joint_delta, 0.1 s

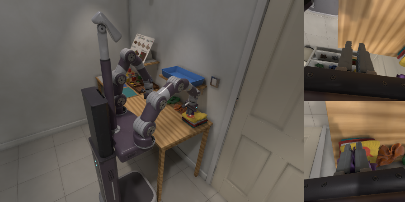R joints -10 34 23 70 17 45 -14, 560 -57 181, 12 23 -97, -24 95 19, 11. L joints 4 6 13 130 31 36 -121, 331 141 212, 0 -31 -95, 100 0 0, 14. Torso joints 682. Base. Camera -328 -836 951, 48 72 -50, 84 -55 2

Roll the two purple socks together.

R507513489490517525569495 B500500500
